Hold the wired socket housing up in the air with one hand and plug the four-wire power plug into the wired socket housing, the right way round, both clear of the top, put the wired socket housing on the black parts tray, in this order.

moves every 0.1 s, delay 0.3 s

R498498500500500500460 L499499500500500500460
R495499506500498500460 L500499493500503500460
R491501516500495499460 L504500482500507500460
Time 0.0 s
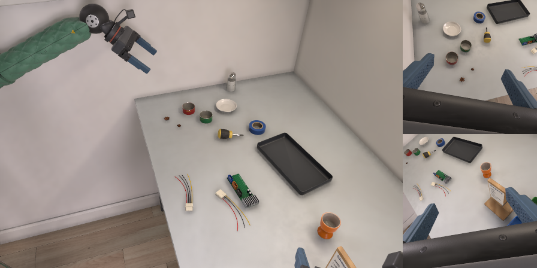C543 R556632311517560578596509472110e451656210 L457639488576565495494500400110e303647455

R486503526500492499460 L508502470501512500465
R482505534500490499460 L511505461501515501500
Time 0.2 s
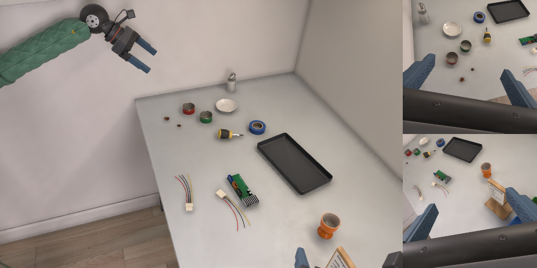C543 R556632312516560578596509473109e451656210 L457639487576565494492500400085e303647455

R480507539500488499475 L513506456501517501500
R480508540500487499500e517502515 L513507455501518501500
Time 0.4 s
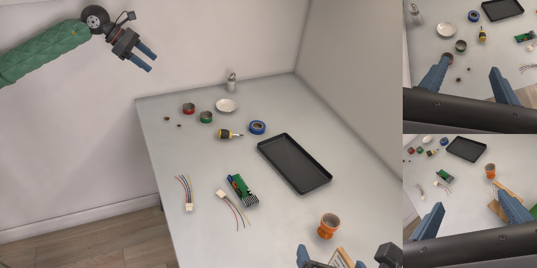C543 R553633317512560579597509478068e453656211 L459640482575565489484501401049e304647455

R480510539501487499500e517503516 L513508455501519501500
R481511538501488498500e516503516 L512509457501518501500
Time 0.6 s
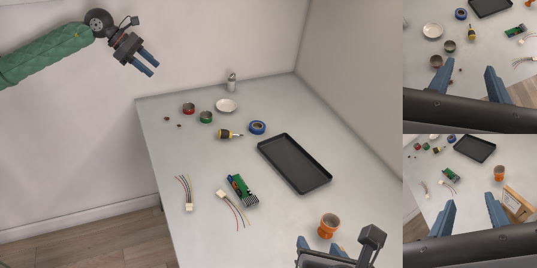C543 R549635325506560579599508486043e455656213 L462641473572566480473501404050e307648455

R481513538500488498500e517503516 L512510455500519501500
R481514537500488499500e517502518 L512510457500518501500
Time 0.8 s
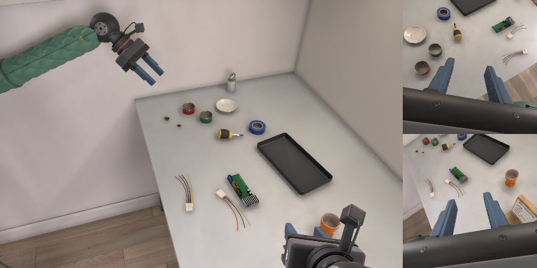C543 R546637333499560580600507496043e458657216 L466643464569567471460502408050e311648455

R481516536500488499500e516503519 L513512457501518501500
R482517536500488499500 L512513458501518501500
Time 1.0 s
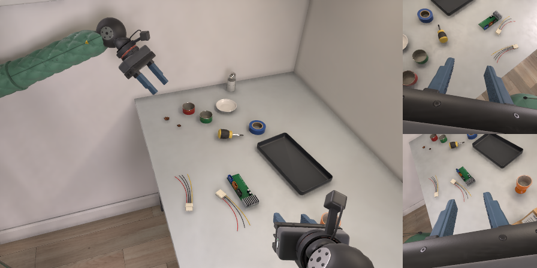C543 R542640342493560580600506505043e461658219 L469646454564568463448502415050e315648455

R482519535500488499500 L512514458501518501500e531504491
R482519534501488499500 L512516458501518501500
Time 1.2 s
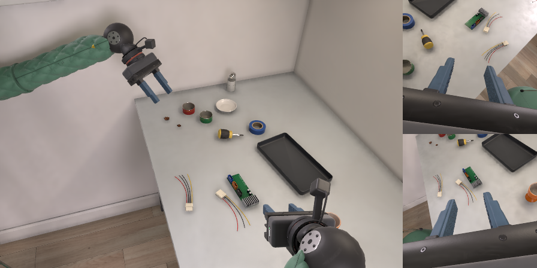C543 R538644349486560579599505513043e464658222 L472649445558568455437502422050e320649454

R483521533501488498500 L512517458501518501500
R483523533500488498500 L512518459501518501500
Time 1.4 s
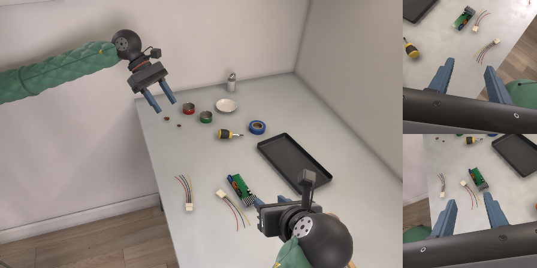C543 R534648357480560577597505522043e467659226 L475652436551569448427502431050e326649452

R484524530500488499500e512506527 L511520461501518501500
R484526530500488499500e510508529 L511522461501518501500
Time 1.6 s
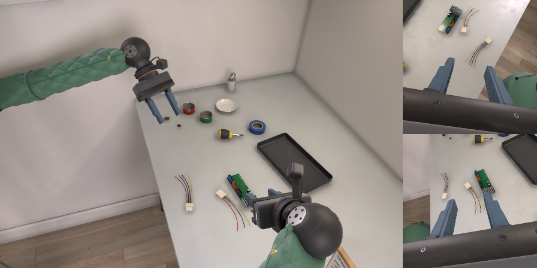C543 R531653364473560575595504531043e469660230 L478656427543570443419502442050e332650450

R485529529500488499500e509507529 L510524462501518501500
R485530527500488498500e509506528 L510526463501518501500
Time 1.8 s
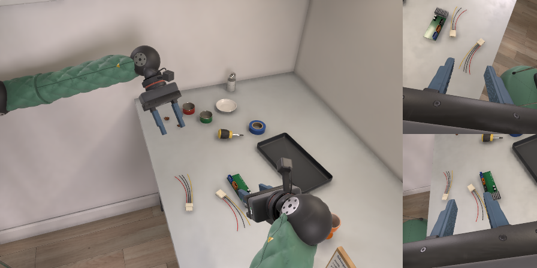C543 R528659371467560573592503539043e471661235 L480661419535571438412502453050e338650448

R486531524500489498500e507506527 L509528466501518501500
R486533522500489499500e507506527 L507530467501518501500
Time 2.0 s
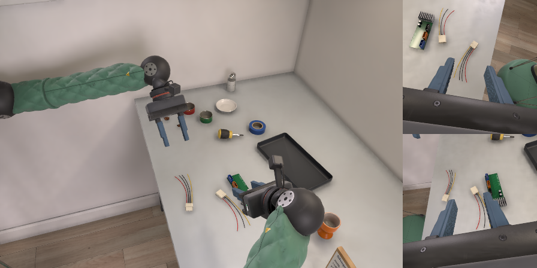C543 R525665377461561569588502547043e473662240 L483666411525571435406501465050e345650446

R488532518500489499500e506505525 L505531472501516500500
R490529514500491499500e504505522 L504529478501514500500
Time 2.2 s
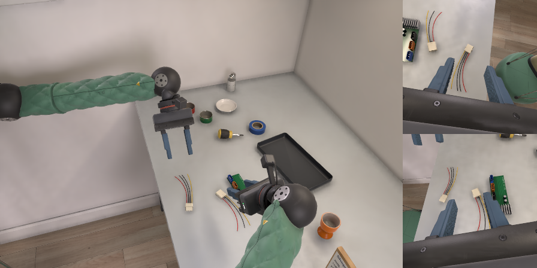C543 R522672382456561566584501554043e474663245 L485672404516572432403501478050e351650443

R493522509500494499500 L501523486501509500500
R495514506 L500515491500504500500
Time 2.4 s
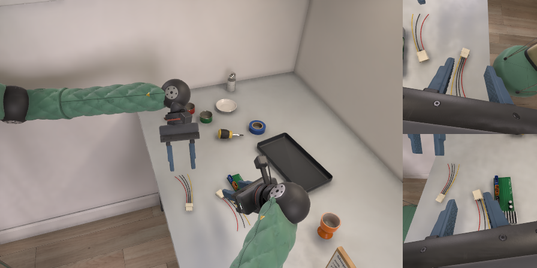C543 R520679386451561562579501561043e475664249 L487679398507572431401500490050e357650440

R496507502 L499509496
L499502498
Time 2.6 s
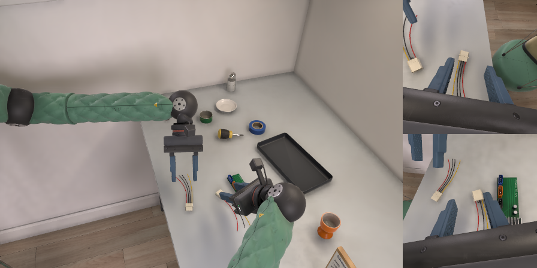C543 R518685389449561560576500565043e475665252 L488685394502572431400500497050e360650438

hold
hold
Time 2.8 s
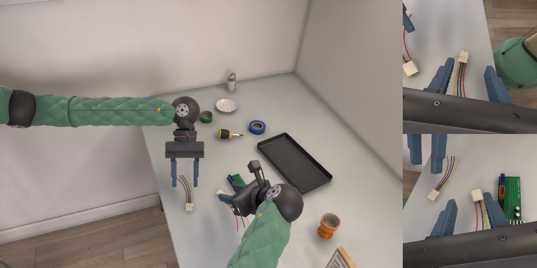C543 R518687390448561560576500565043e474666253 L488687393501572431400500498050e360651437

hold
hold
